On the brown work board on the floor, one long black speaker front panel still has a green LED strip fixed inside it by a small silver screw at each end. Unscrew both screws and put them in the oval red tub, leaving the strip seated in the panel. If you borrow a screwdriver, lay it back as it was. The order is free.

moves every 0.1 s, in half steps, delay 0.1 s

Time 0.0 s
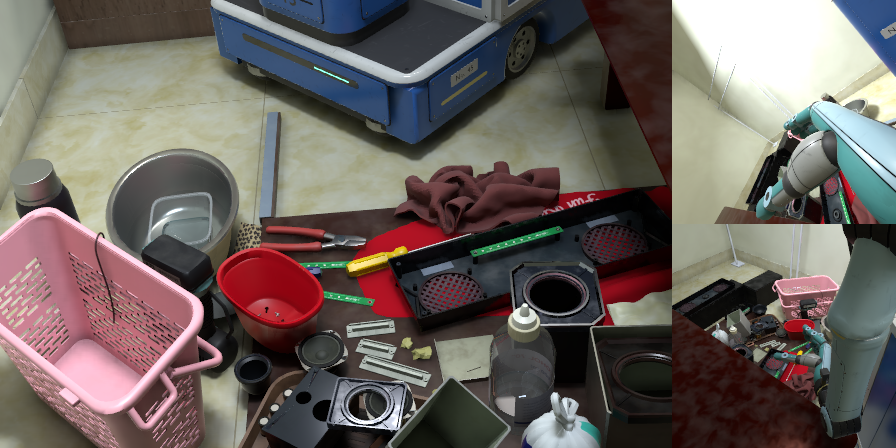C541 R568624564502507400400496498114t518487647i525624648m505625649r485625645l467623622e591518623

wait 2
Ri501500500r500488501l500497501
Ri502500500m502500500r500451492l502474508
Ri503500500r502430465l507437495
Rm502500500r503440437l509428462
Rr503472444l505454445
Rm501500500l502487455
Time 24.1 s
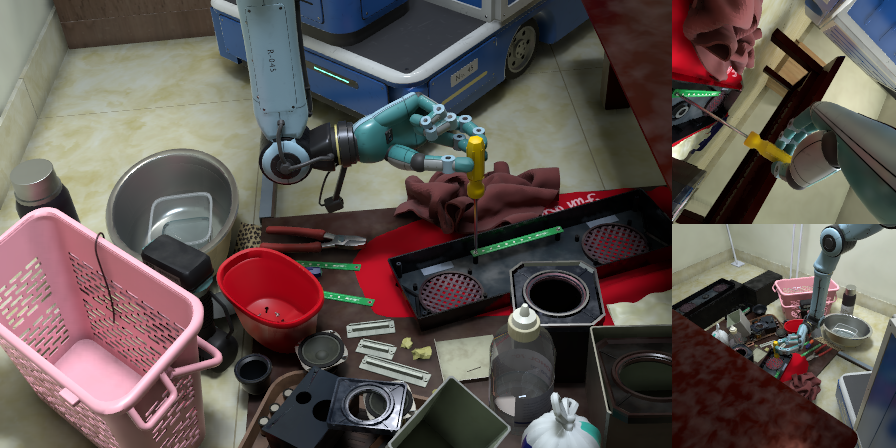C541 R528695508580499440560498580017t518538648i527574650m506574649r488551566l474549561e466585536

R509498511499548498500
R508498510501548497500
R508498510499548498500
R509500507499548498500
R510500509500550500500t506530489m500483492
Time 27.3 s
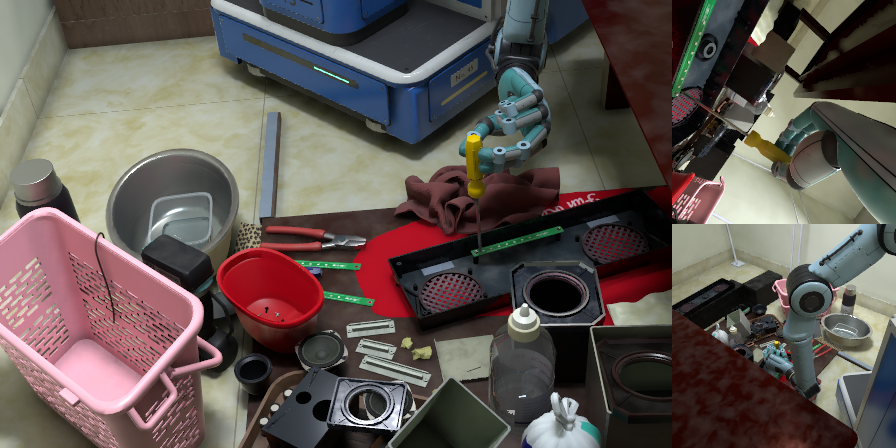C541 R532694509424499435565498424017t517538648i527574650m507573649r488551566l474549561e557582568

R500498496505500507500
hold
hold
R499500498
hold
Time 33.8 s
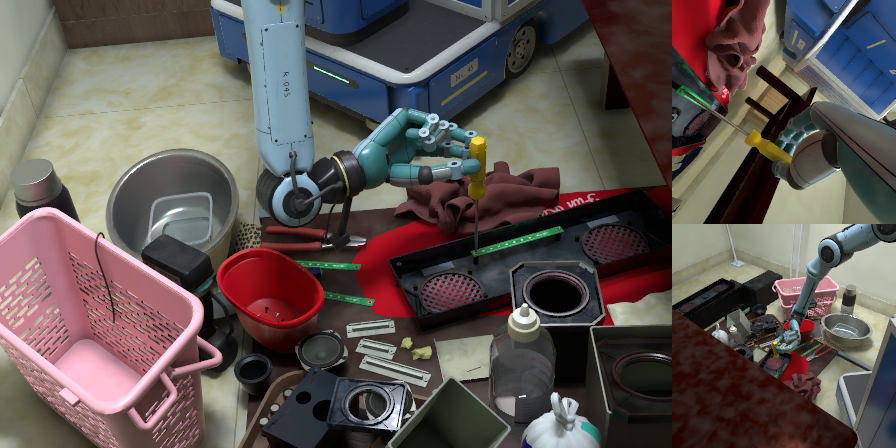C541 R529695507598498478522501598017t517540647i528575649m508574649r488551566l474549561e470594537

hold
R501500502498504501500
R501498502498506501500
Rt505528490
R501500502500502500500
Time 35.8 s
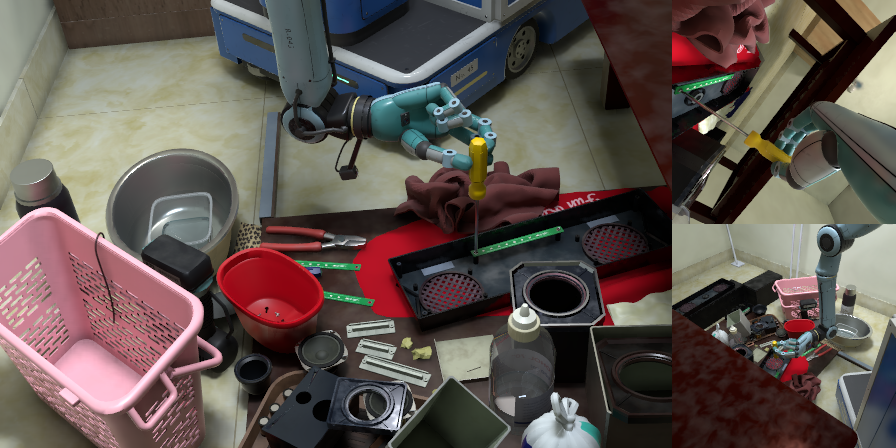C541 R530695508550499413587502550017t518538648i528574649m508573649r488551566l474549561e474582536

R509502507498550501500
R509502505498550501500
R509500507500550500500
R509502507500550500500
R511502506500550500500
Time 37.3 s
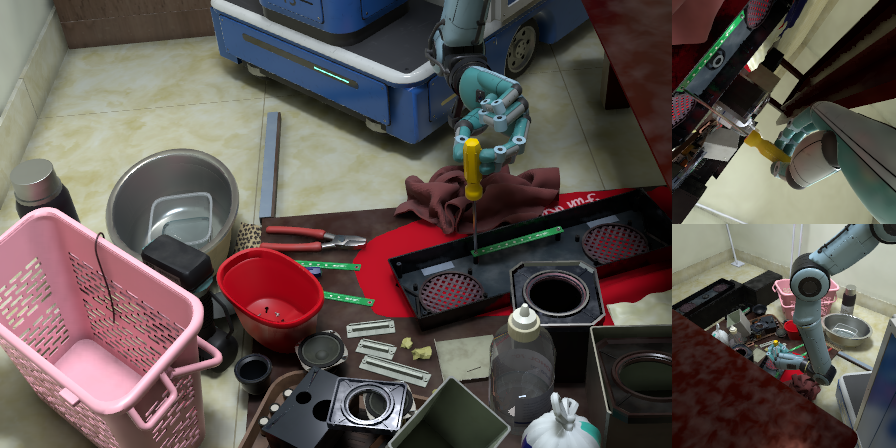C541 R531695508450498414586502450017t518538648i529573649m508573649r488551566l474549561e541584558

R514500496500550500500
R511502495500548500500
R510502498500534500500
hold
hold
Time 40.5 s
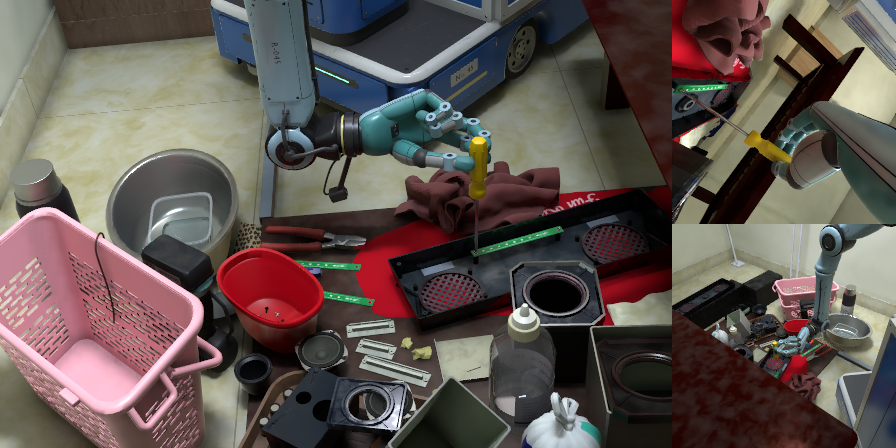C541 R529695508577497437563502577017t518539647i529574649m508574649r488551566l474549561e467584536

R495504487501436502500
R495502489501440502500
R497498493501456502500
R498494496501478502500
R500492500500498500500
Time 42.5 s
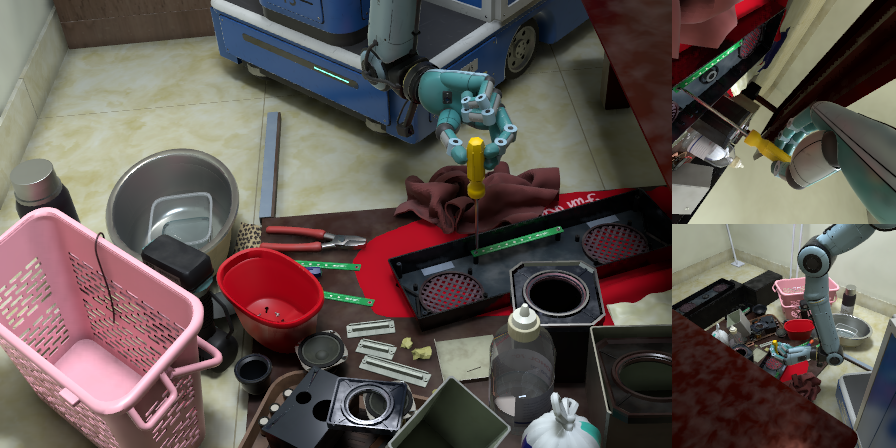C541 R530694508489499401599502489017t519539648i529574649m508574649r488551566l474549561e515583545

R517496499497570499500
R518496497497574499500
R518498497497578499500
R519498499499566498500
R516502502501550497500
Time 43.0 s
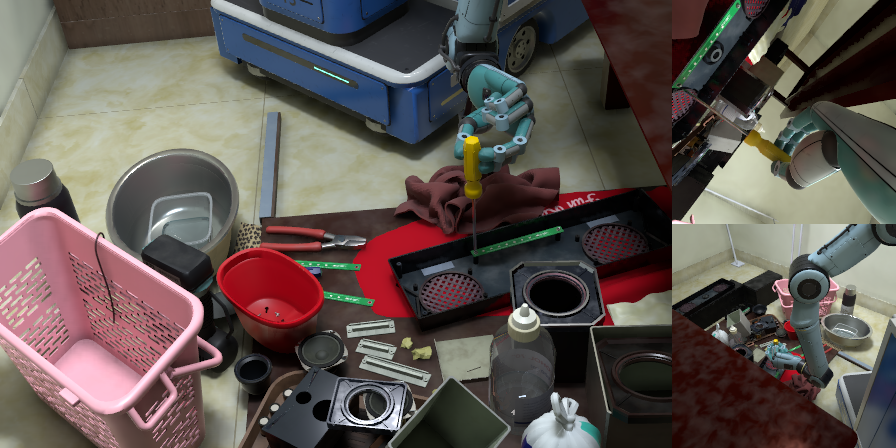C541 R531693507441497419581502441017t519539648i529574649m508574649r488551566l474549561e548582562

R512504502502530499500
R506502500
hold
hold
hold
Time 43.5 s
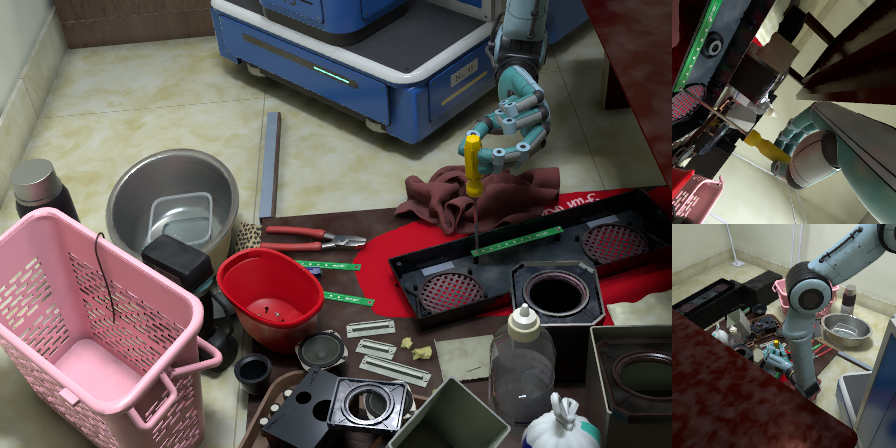C541 R532694508424498435565503424017t519539648i529574649m508574649r488551566l474549561e557581568

hold
hold
hold
R499498498
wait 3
R497500499
R495500498
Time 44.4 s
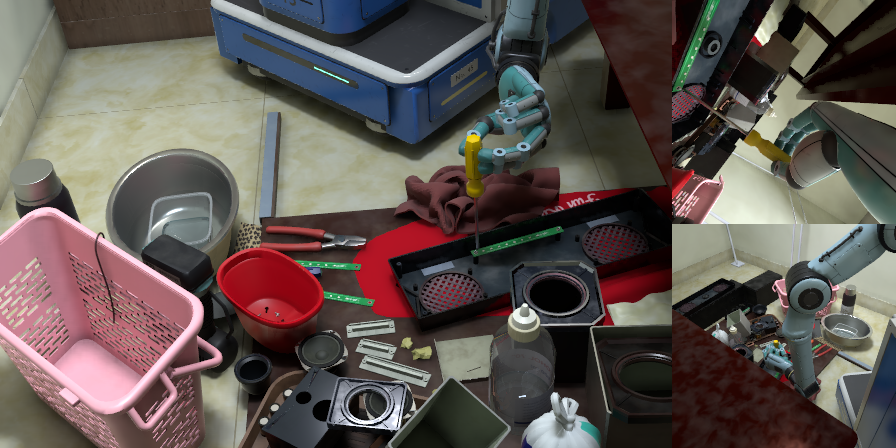C541 R532694508424498435565502424017t519539648i529574649m508574649r488551566l474549561e557581567

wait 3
R498500501
hold
hold
R498502501
R498504501
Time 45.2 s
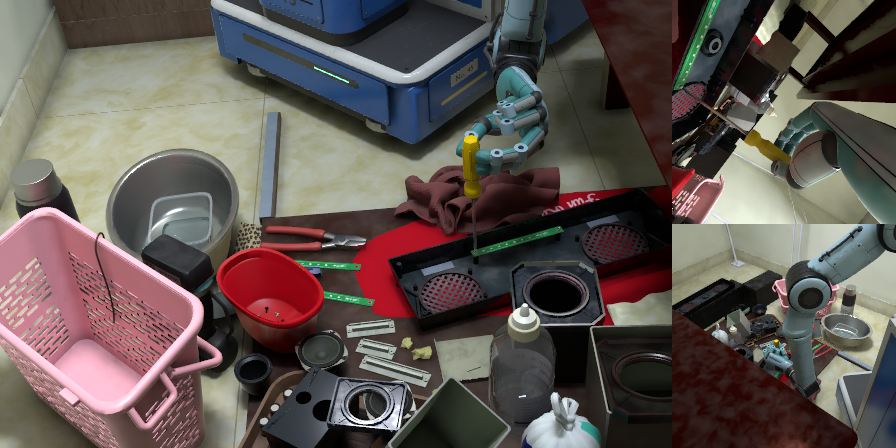C541 R531694508424498435565502424017t519539648i529574649m508574649r488551566l474549561e556581567

hold
R500504500
R500504500500496500500
R497504503500480500500
R492504506500460500500
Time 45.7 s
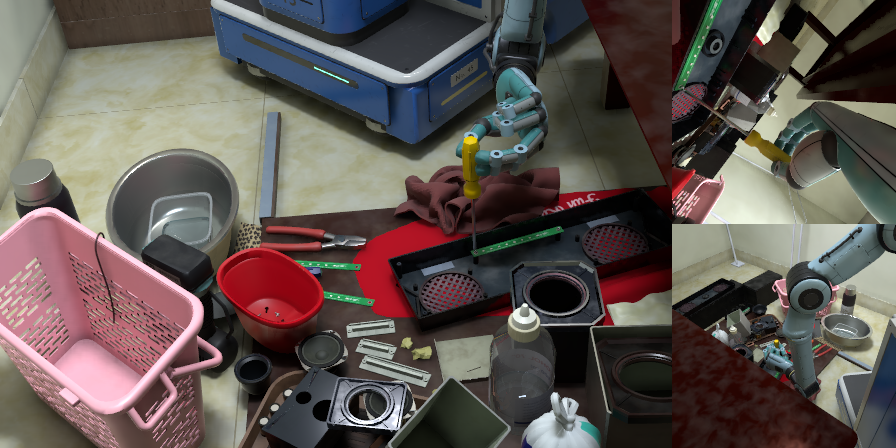C541 R531694508424498435565502424017t518539648i529574649m508574649r488551566l474549561e556582567

R488504507500446500500
R486504508500440500500t506530488
R486504508500438500500
R485504506502436499500
R484504504502436499500
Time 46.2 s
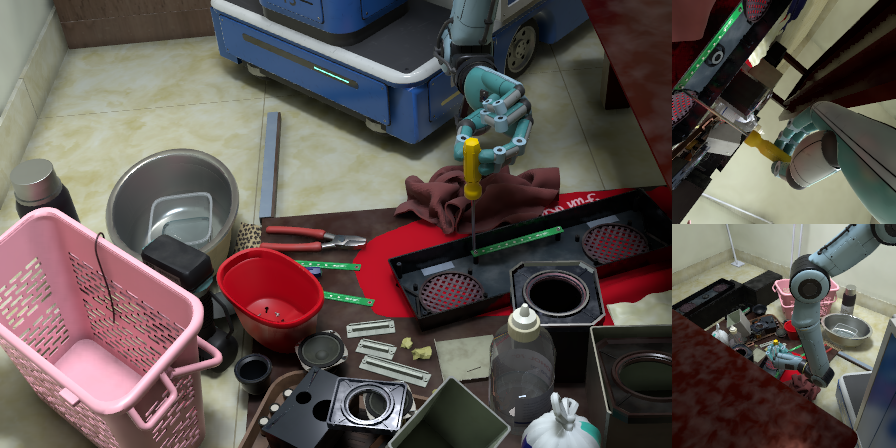C541 R530694508452498412588502452017t518539648i529574649m508574649r488551566l474549561e542583558

R486500502499436498500
R486500502499436498500
R486500502499436498500
R485500500499436498500
R486498497499436498500e337492458
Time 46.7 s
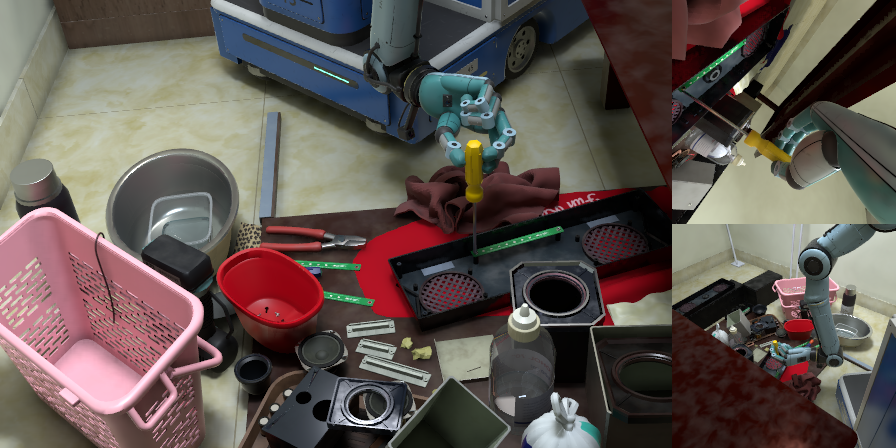C541 R530695508496498400600502496017t518539648i529574649m508574649r488551566l474549561e508585543

R487498495500436500500
R487498495500436500500
R486498493500436500500
R487498490500436500500
R487500490500436500500
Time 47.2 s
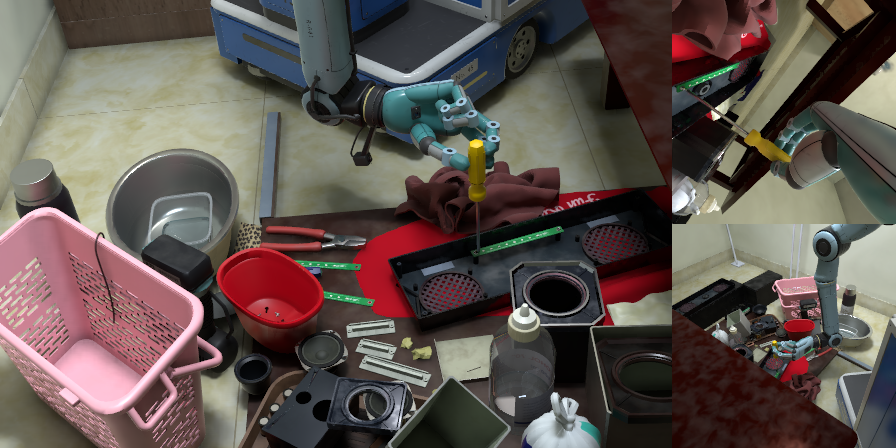C541 R529695507541497409591502541017t519539648i529574650m508573649r488551566l474549561e478583537

R489500489501436502500
R491500489501436502500
R492498486501438502500
R494500485501438502500
R495500487501438502500
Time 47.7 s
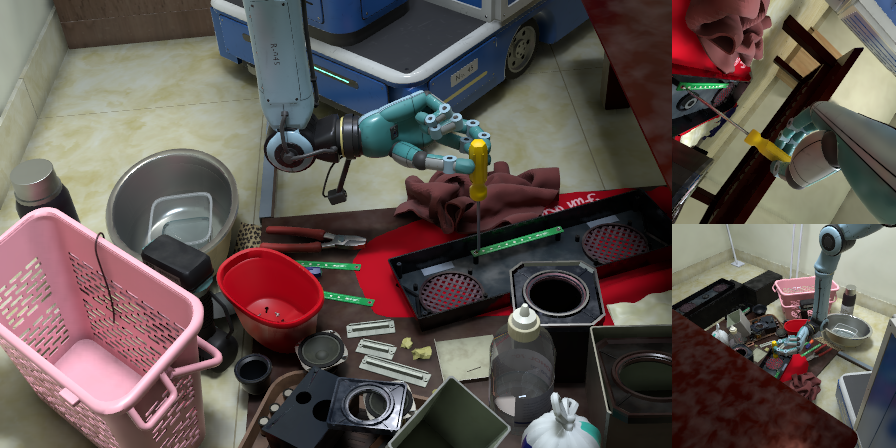C541 R529695506578497437563502578017t519539648i529574650m508573649r488551566l474549561e467584535

R496500486501438502500
R497500488501442502500
R499496492500458500500
R500492496500480500500
R502488499500500500500
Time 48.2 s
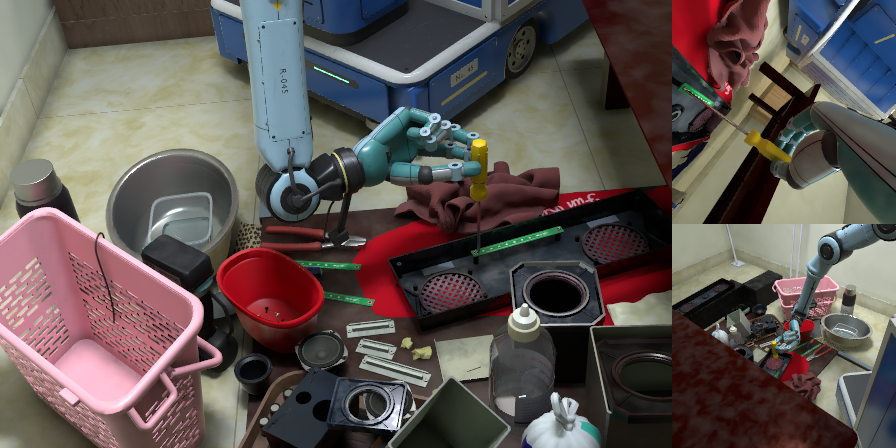C541 R529695506597498476525502597017t519539648i529574650m508573649r488551566l474549561e470592536

R502488504500518500500
R502492510500546500500
R504496516500572500500
R506498519500588500500
R506498519502594499500
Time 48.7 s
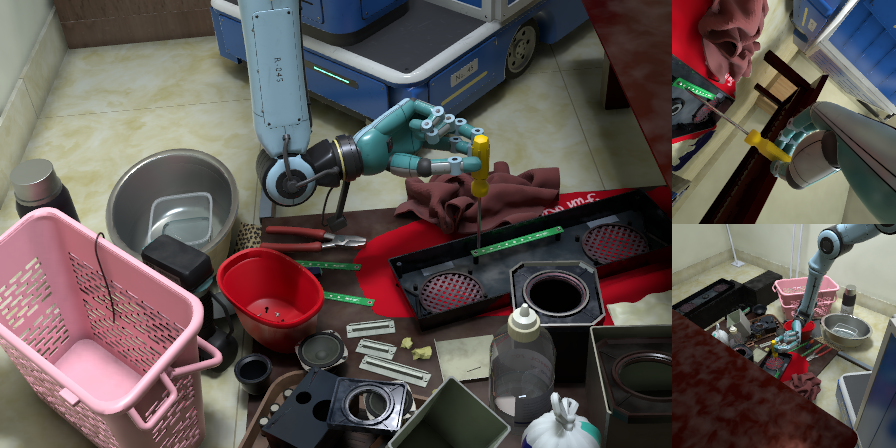C541 R530693506590497456544502590017t519539648i529574650m508573649r488551566l474549561e468585534

R508500518503594501500
R510502518501594502500
R509502516501588502500e606508510
R508504514499584503500t503530488
R508502510498578501500
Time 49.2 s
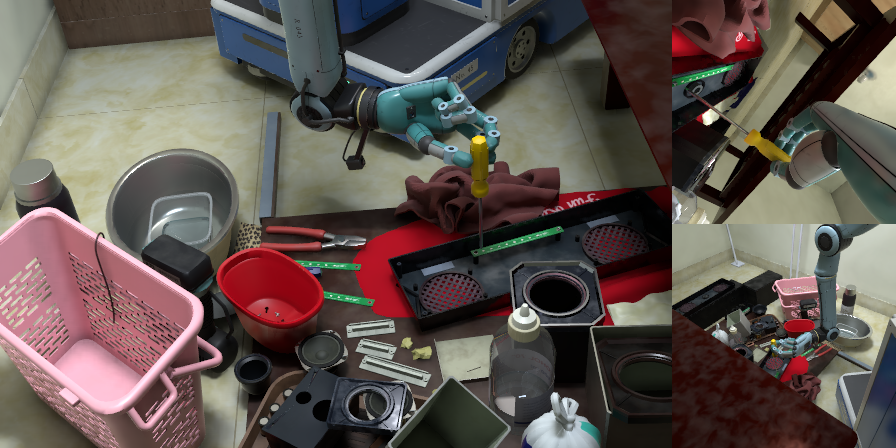C541 R530693507541499409591501541017t519539648i529574650m508573649r488551566l474549561e479580536

R510500509498572501500
R512500508498570501500
R513498505496568502500
R513498505496568502500
R515498505498568501500
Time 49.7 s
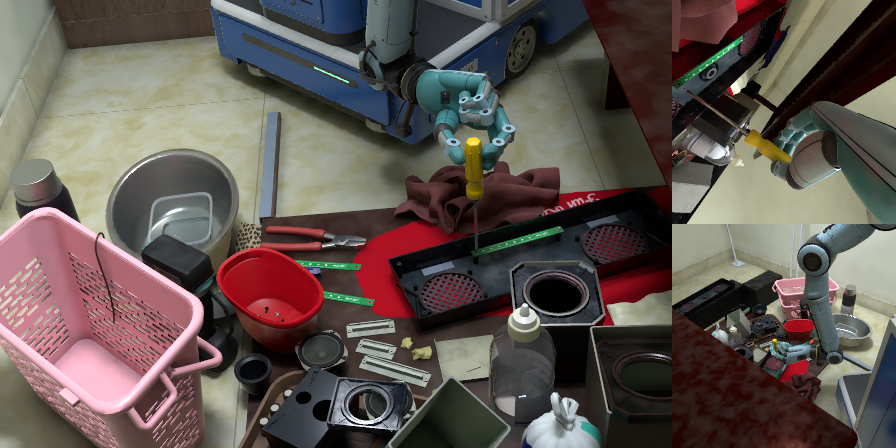C541 R530693507489499401599502489017t519539648i529574649m508573649r488551566l474549561e514583544

R516496502498570501500
R517496499498574501500
R516496497497576499500
R517500499499566498500
R514504503501550497500
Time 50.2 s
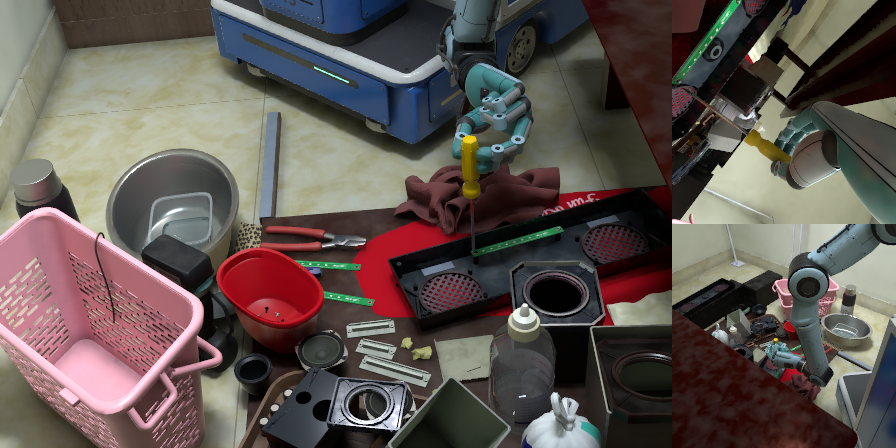C541 R530693507441497419581503441017t519539648i529574649m508573649r488551566l474549561e548581561

R510504502501530497500
hold
R504500500500506500500
hold
hold
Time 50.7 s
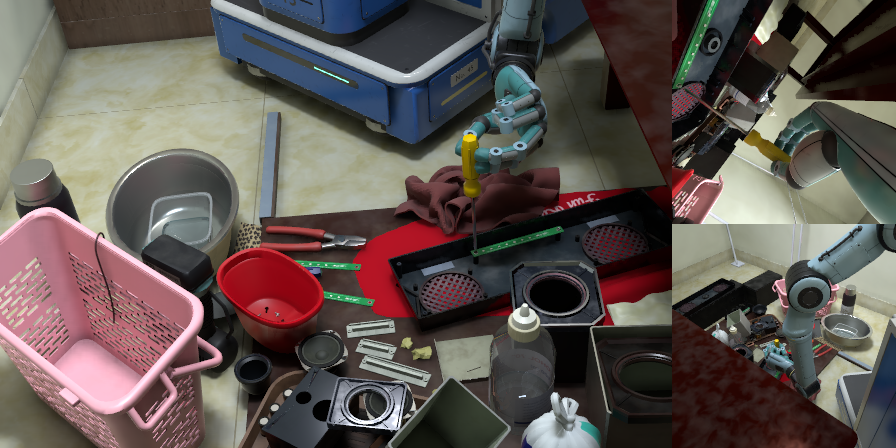C541 R531693508424498435565502424017t519539648i529574649m508573649r488551566l474549561e557581567

hold
hold
R500502500
R501502502
hold
R501500502
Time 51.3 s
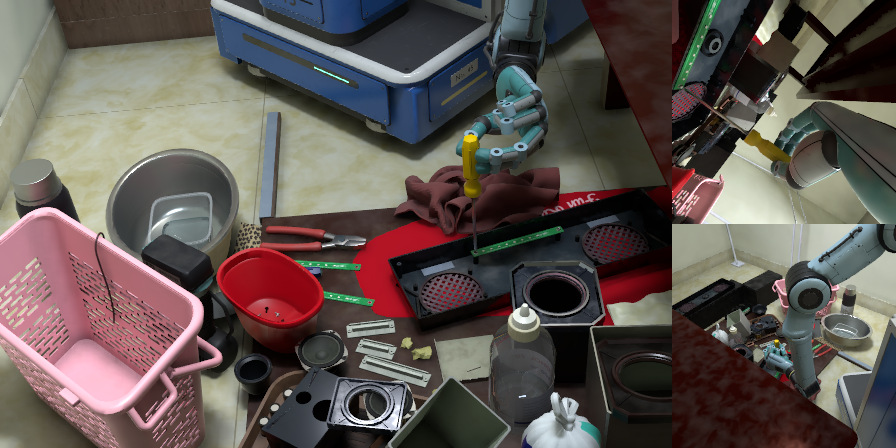C541 R531694508424498435565502424017t519539648i529574649m508573649r488551566l474549561e557581567

hold
hold
hold
hold
hold
R501500502
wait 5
R500500500
R500502500
hold
R500504500
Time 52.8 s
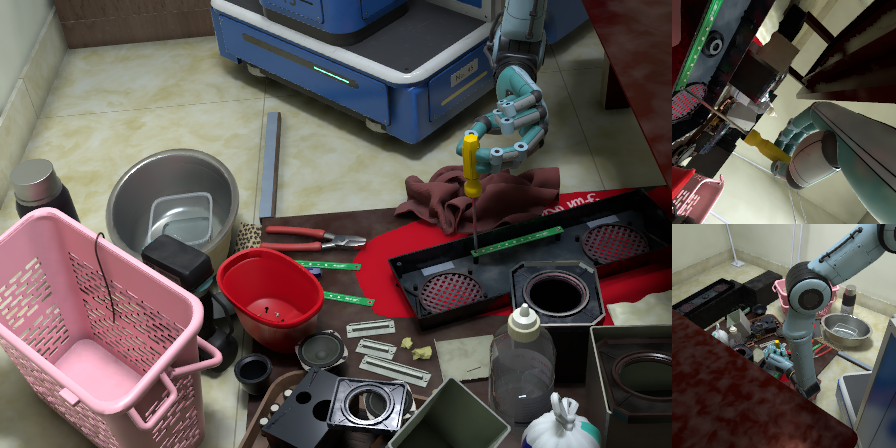C541 R531694509424498435565502424017t519539648i529574649m508573649r488551566l474549561e557581567

R500504500
R500504500
R500504500500496500500
R496504502500480500500
R491504504500464500500
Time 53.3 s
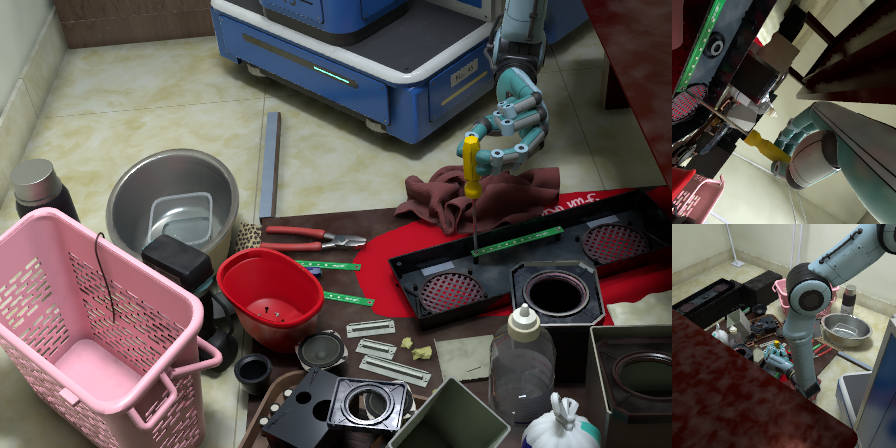C541 R531695509424498435565502424017t518539648i529574649m508573649r488551566l474549561e557582567

R487502505500450500500
R487502505500444500500
R485504506500442500500
R485504506502442499500
R485504506502442499500
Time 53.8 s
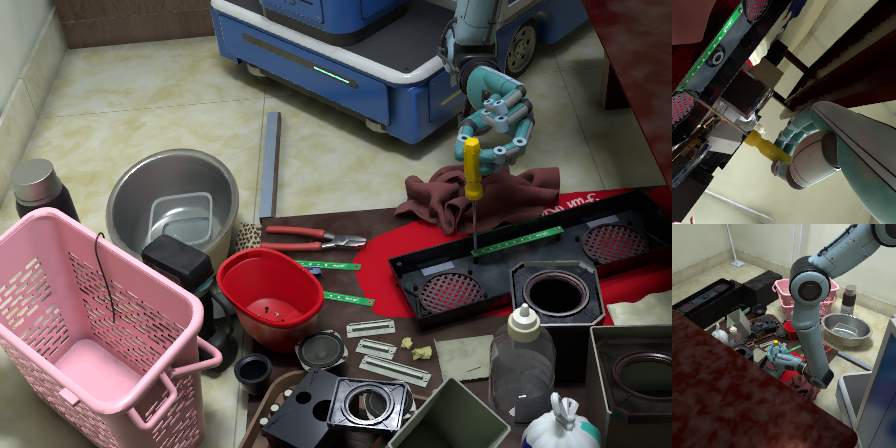C541 R531695508450498413587502450017t518539648i529574649m508574649r488551566l474549561e543584559

R484504504500442500500
R484504503500442500500
R484504503500442500500
R486502502502442499500
R485502500500442500500
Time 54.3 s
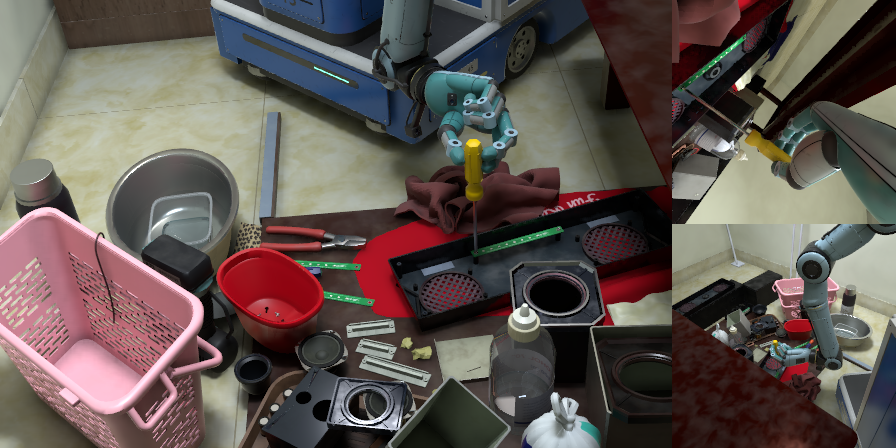C541 R530695508490498401599502489017t518539648i529574649m508573649r488551566l474549561e513585545

R485502500500440500500e345494461
R486502497500440500500
R488502497500440500500
R489502494500440500500
R488502492501442502500
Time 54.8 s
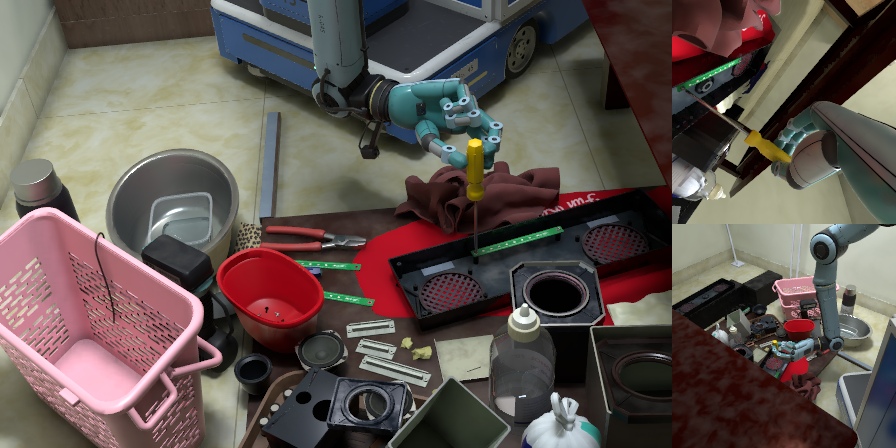C541 R529695507531497405595502531017t518539648i529574649m508574649r488551566l474549561e483584537

R488502492501442502500
R490502491501442502500
R492502490501442502500
R493502488501442502500
R494502490501444502500
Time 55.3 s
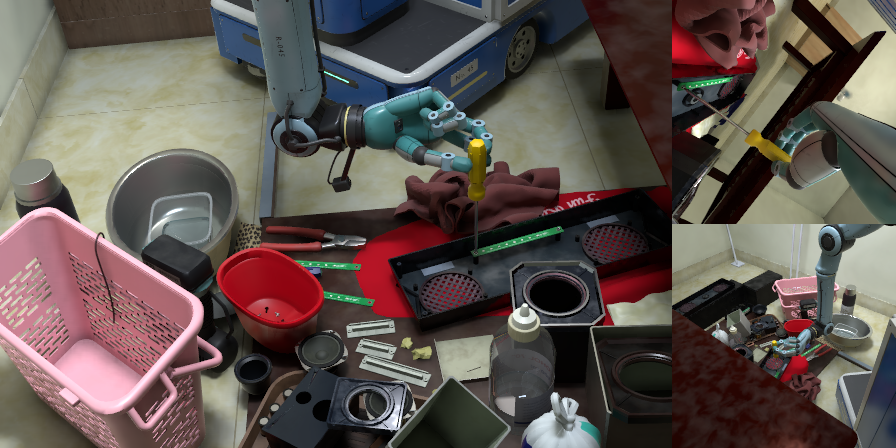C541 R529695507568497426574502568016t518540647i529574650m508574649r488551566l474549561e468583535

R495498493501460502500
R497494497
R500490500500500500500
R503488503500516500500
R506492510500544500500
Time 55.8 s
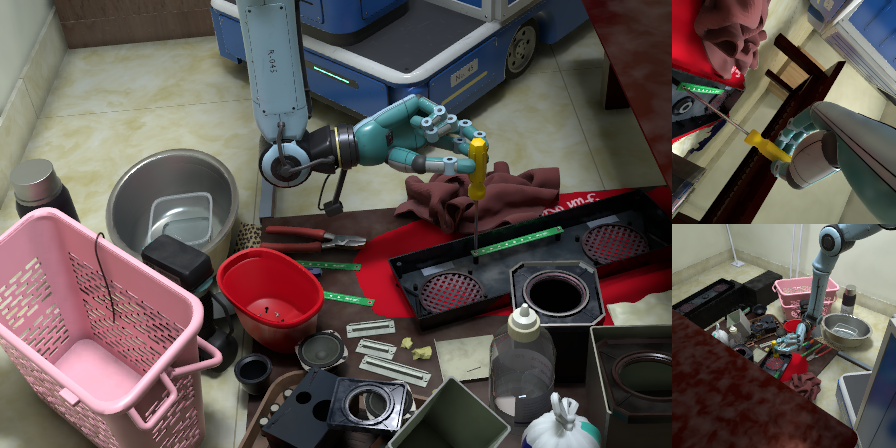C541 R529694506584498445555502584017t519540647i529574650m508574649r488551566l474549561e467584535

R510496513500568500500
R511500517500584500500
R511500515500590500500
R509502516501586502500
R508502514501580502500
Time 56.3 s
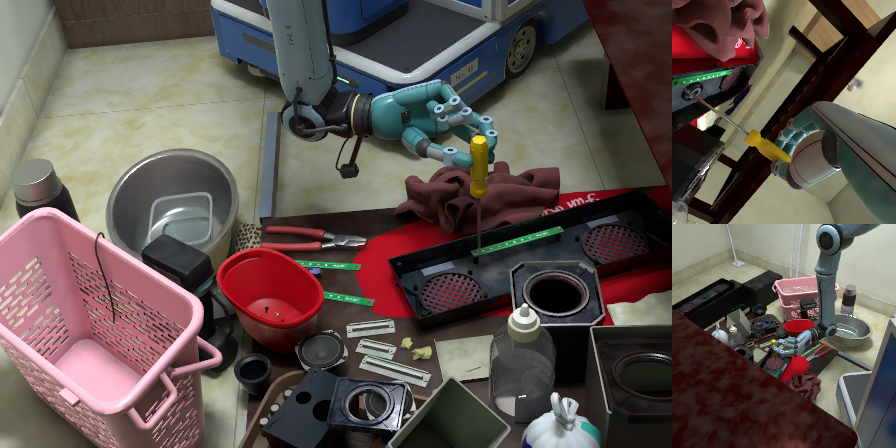C541 R530693506549498413587501549017t519540647i529574650m508574649r488551566l474549561e475581536

R509502511499576503500
R511500511498572501500
R513500510498570501500e691514546
R512500508498568501500
R515498505496568502500
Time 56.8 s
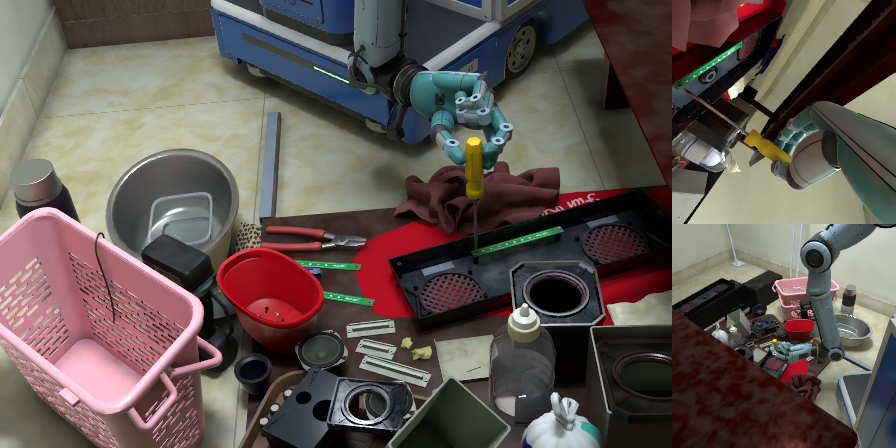C541 R530693507496499400600502496017t519539647i529574650m508574649r488551566l474549561e508583542

R515496505496568502500
R516496502498570501500
R518498501498574501500
R517498499499574498500
R516502502499562498500
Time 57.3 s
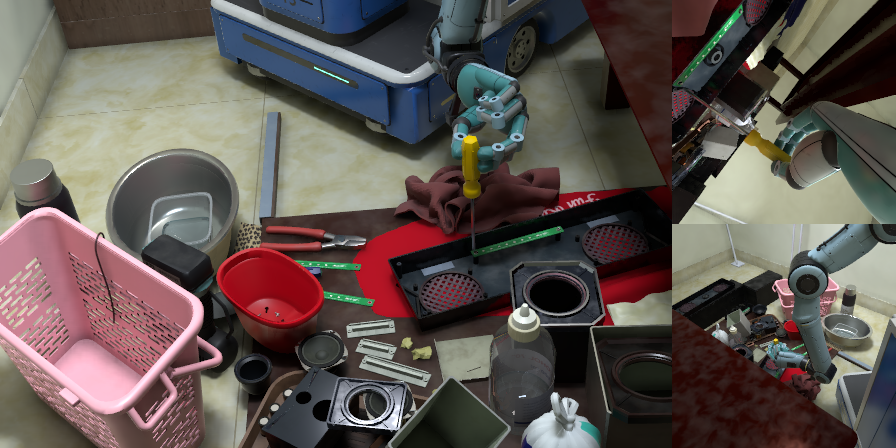C541 R530693508448498414586503448017t519539647i529574650m508574649r488551566l474549561e544582558

R512504503501546497500
R510504502502526499500
hold
hold
hold
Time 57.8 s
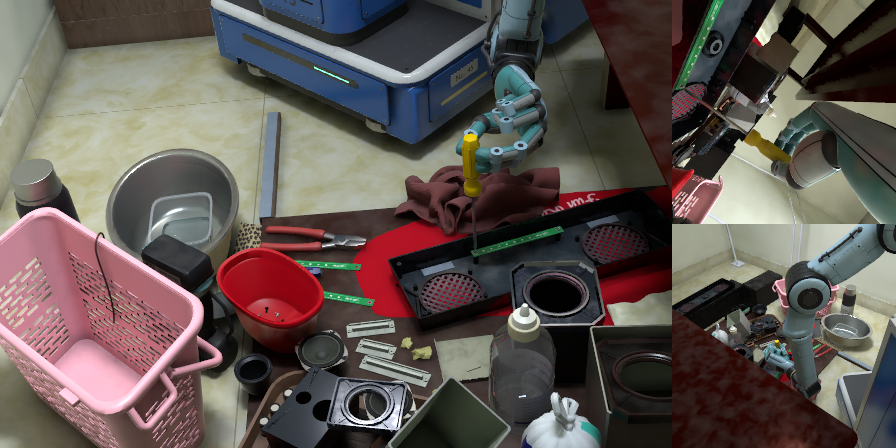C541 R531694509425498434566502425017t519539647i529574650m508574649r488551566l474549561e557581567

Rt503529489i497481493
hold
hold
hold
hold
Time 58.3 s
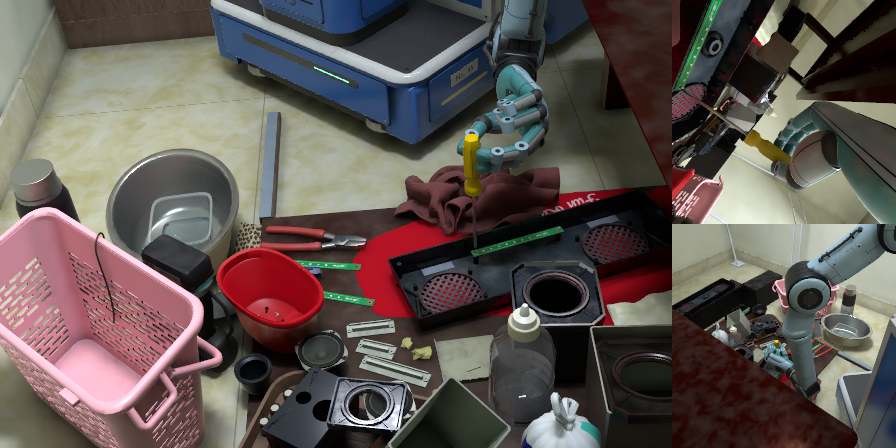C541 R531694509424498434565502424017t518539648i529574650m508574649r488551566l474549561e557581567

hold
R497500499
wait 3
R500498500
R499498498
R500498496
R501498493
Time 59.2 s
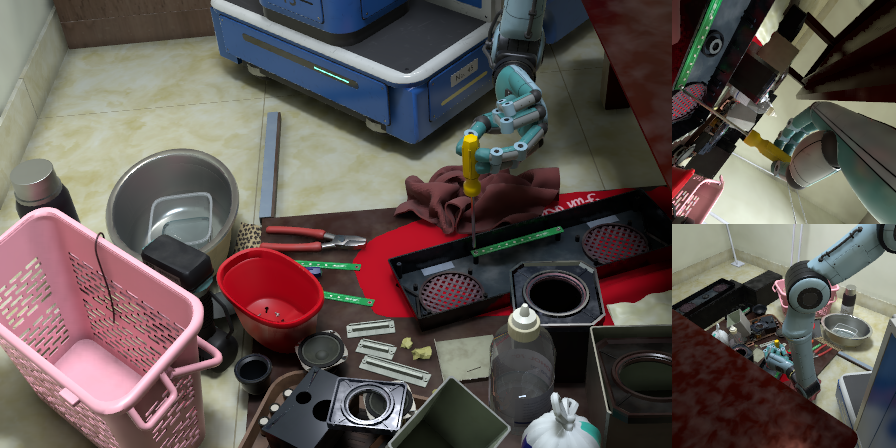C541 R531694508424498435565502424017t518539648i529574650m508574649r488551566l474549561e557581567

hold
R501500497
hold
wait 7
R503500501
hold
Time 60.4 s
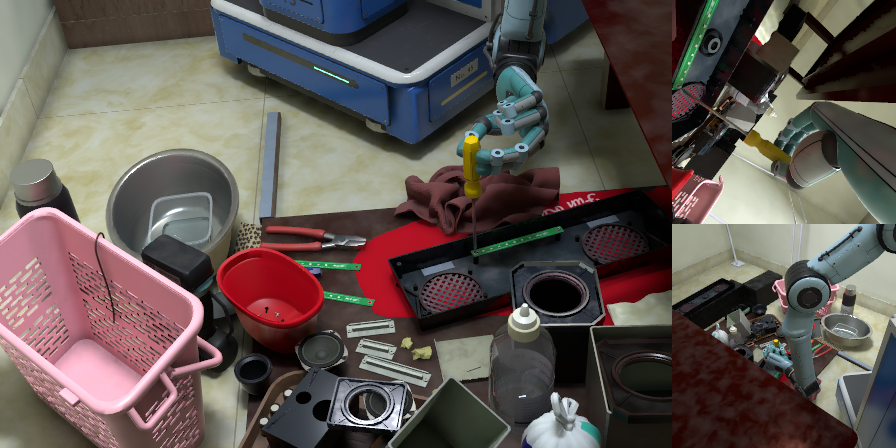C541 R531694508424498435565502424017t518539648i529574650m508574649r488551566l474549561e557581566

hold
R502502499
hold
R500504500
hold
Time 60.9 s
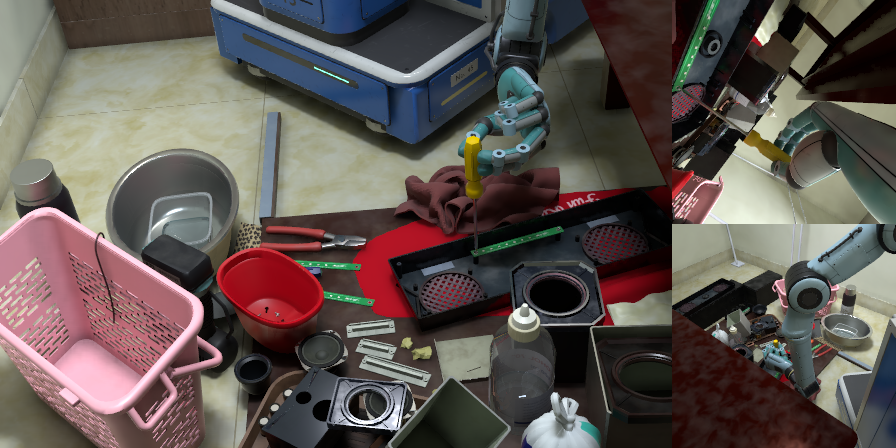C541 R532694508424498435565502424017t518539648i529574650m508574649r488551566l474549561e557581567

R498504501
R500504500
R500506500
hold
Rt505529489
